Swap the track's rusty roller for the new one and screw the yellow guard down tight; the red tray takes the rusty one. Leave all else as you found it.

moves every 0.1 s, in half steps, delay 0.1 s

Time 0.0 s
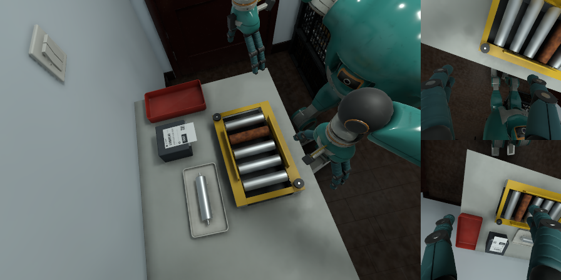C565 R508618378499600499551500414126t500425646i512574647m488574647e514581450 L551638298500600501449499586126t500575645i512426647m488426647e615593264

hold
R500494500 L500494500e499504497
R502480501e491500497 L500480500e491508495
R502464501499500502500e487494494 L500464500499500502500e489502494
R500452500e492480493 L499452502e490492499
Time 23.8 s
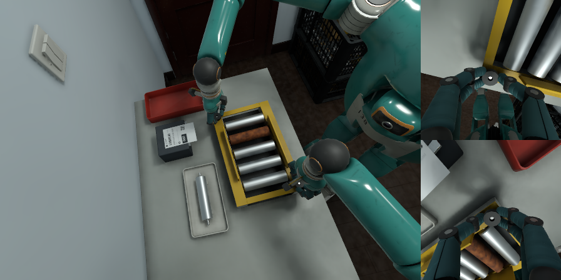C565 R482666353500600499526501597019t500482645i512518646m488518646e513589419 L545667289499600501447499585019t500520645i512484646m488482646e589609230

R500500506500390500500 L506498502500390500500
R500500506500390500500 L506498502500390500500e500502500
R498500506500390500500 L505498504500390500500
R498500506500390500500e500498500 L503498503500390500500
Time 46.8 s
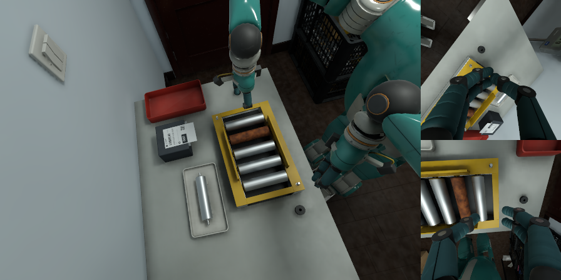C565 R505643359498600507478493597038t500472646i512527647m488527647e519580428 L548635285476592469443461428000t500509645i512494647m488494647e588576234

R474514618500500500500 L467536609501552496500t500508500
R477524604 L466540613501560496500e454522567
R484532571 L465548608503558497500
R491534537 L468552599503552499500
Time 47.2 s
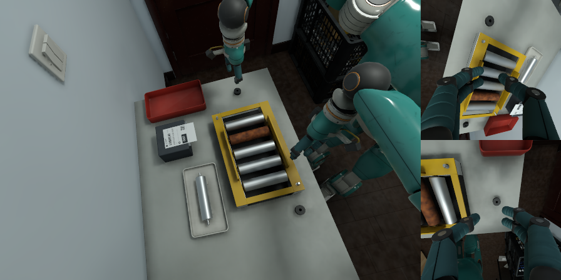C565 R500646384498600506478493597038t500472646i512527647m488527647e536576445 L541643308469593481420463454026t500522645i512479647m488479647e577581248

R497522514 L477552573503538499500
R499506504 L484544545502522501500
L493532521502510501500
L497518508
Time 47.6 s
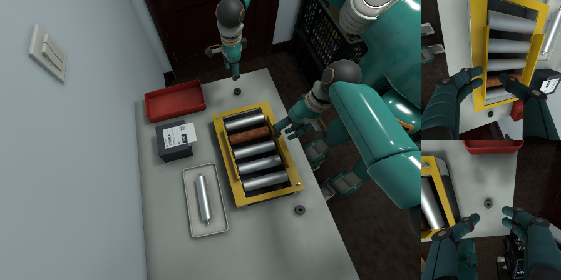C565 R499651390498600507478493597038t500472646i512527647m488527647e539575447 L535653324465593491409464478027t500522645i512478647m488478647e571588259

L500508500
L500504500
hold
hold
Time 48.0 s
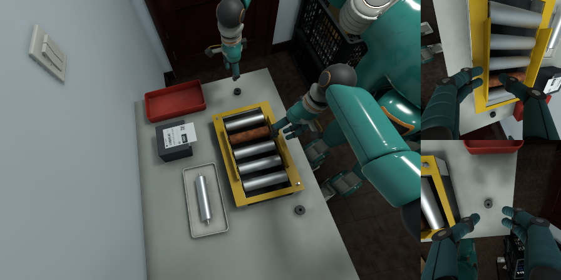C565 R499651389498600507478493597038t500472646i512527647m488527647e539575447 L535656326465593492409464479027t500522645i512478647m488478647e571590259

L497516501t500498500i500503500m500503500
L495532502t500496499i500504499m500504499
L494540504t500498500i500502500m500502500
L497538503t500495499i500504499m500504499
